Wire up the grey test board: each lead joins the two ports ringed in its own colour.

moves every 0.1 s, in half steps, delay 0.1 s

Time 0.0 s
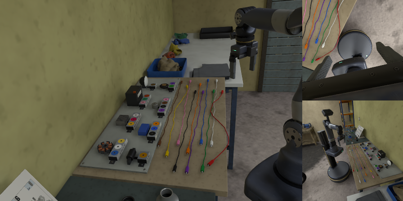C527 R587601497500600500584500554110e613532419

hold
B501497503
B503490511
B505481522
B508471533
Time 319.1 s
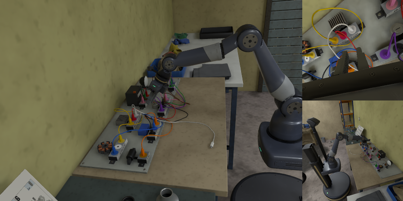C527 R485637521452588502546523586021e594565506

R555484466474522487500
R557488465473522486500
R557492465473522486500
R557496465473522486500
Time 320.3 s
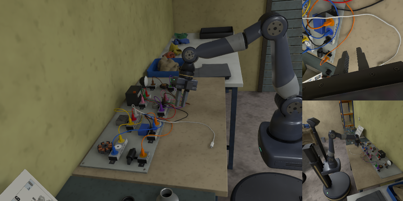C527 R521635498472591468588537530021e616554503

R556500468473522486500
R555500466473522486500
R555502466474522487500
R552508469474522487500
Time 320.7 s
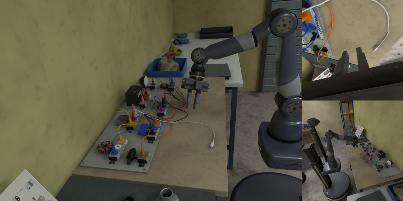C527 R533635490475586455595532508021e624552502

R551514467474522487500
R545520467474522487500
R542528466473522486500
R538536467473522486500
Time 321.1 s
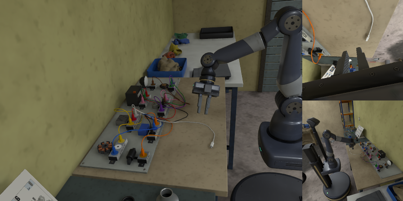C527 R543640483474578443597521486021e629551501

R531542468474522487500
R526546469474522487500
R523548471476520486500
R520546474480518488500
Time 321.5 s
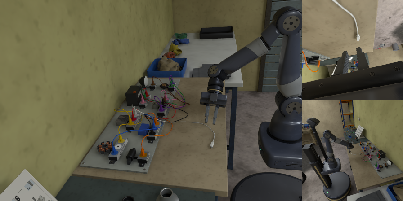C527 R549650476472569433594507467021e626552502

R515538480485514491500
R510524487491508495500
R506510495
hold
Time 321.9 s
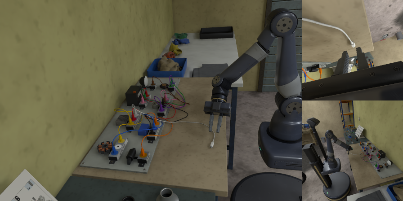C527 R551655473470565430592500460021e622553503

hold
hold
R495504491498500501500
R491508479
R487510472
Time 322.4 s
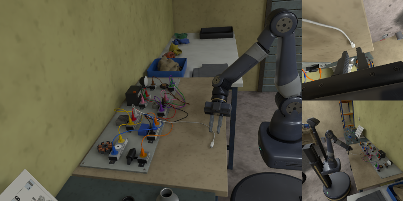C527 R550656471470564430592500461021e620553502

R485512471
R486516473498500501500
R488518476
R492522481
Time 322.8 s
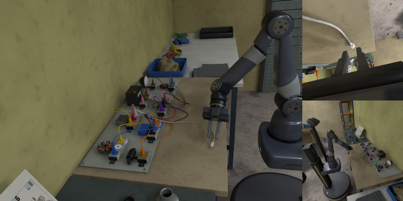C527 R547659465470564429592500461021e615555501

R496520488
R499514496
hold
R501500502
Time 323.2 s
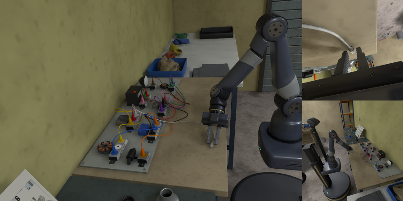C527 R546663463470564429592500461021e611556500

R501500502500500500479
hold
hold
hold
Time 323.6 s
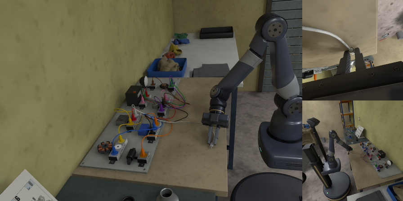C527 R546663463470564429592500461012e611556500

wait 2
R497484500
R493466501501498502500
R487450503509492505500
R483440504516484510500
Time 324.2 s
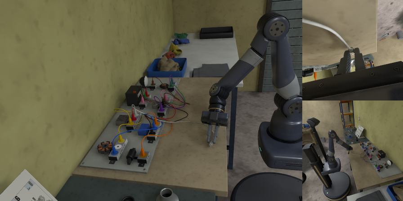C527 R545659463470565430592501462012e616554500

R477436503521478514500
R470440504524476514500
R461444503524476514500
R454452503525476516500
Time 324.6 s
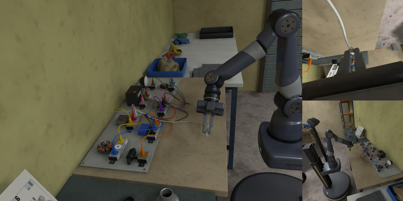C527 R539645463474573437596516479012e622553499

R447460504525476516500
R444470504522476515500
R438478506524476517500
R435484506525476516500
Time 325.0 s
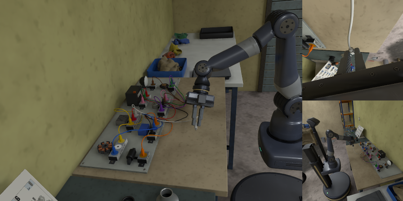C527 R527637464476581447596529501012e616554497

R437490504525476516500
R437494504524476517500
R437494504524476517500
R437494504525478516500
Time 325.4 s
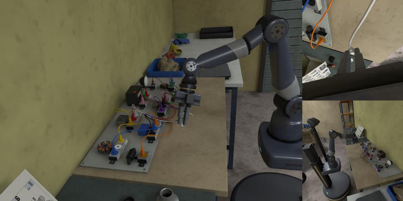C527 R513636465475587458589538525012e606558495

R437494504525476516500
R438494503525476516500
R438494503525476516500
R438492503524476517500
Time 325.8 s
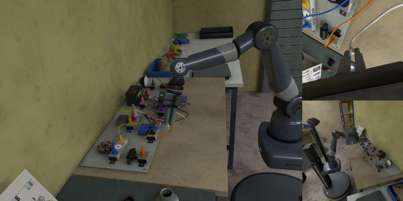C527 R499634466471591471578540548012e596563492

R438492503524476517500
R440494505525478516500
R438494503525476516500
R440494502524476517500
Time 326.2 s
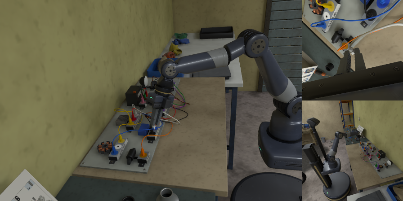C527 R485633466465592482563537568012e587570489

R440494502524476517500
R441494503525476516500
R438496503525476516500
R440498502525476516500
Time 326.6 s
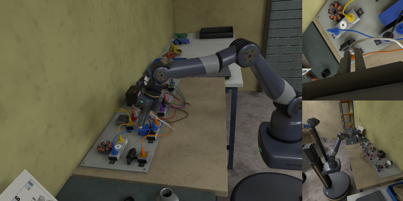C527 R471632466457590492545529585012e579578486

R443504502525476518500
R444512504525476518500
R447522504525476516500
R453530502525476516500
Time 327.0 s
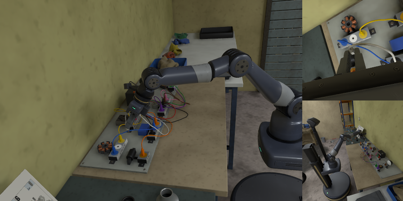C527 R458635467447585500525516595012e571586483

R459540500524476517500
R469544499520480515500
R478542502513488510500
R488532502507494505500
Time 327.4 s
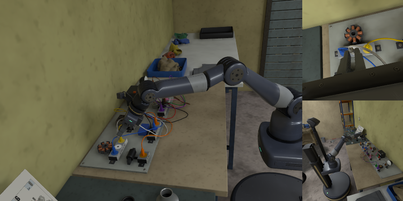C527 R449644466438578504508502600012e568591482

R496516501
hold
R501498502500500500500
hold
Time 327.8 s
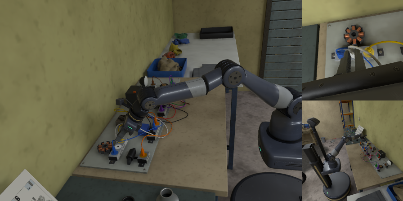C527 R448647466437577504507500600012e567593481

hold
R502506499
R500514497
R502520499
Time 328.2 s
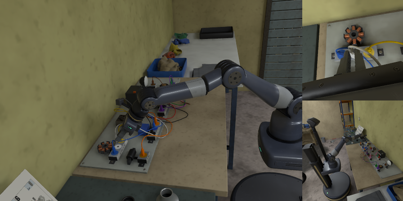C527 R448649466437577504507500600012e567594481

R502518503501500502500
R504510505
R501500504
R501496504
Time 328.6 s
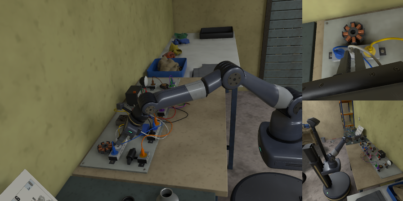C527 R448652466436577505507499600012e567594481

hold
hold
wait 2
R504496502
R505496503
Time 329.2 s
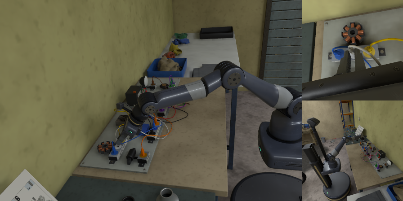C527 R448652467436577505507499600012e567594481

hold
hold
hold
R500498500
R499502498500502500500
